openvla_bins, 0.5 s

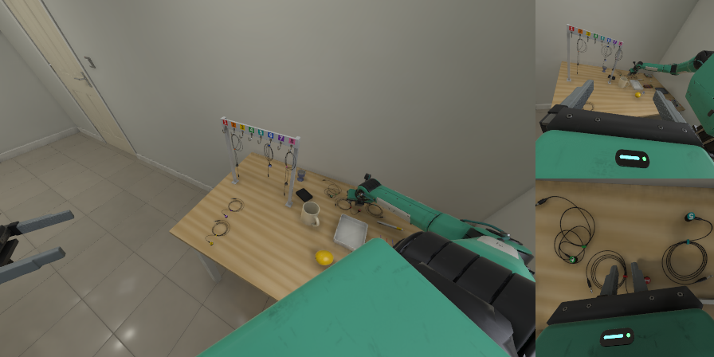R 455 123 952, 10 38 92, 97 16 -18, 24. L -403 106 345, 79 -30 53, 61 41 -68, 110. Base. Head -29 44. Camera 782, 0 -72 -69

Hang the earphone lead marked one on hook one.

127 134 135 130 127 129 56 128 128 128 128 128 128 255 128 128 128 128 128
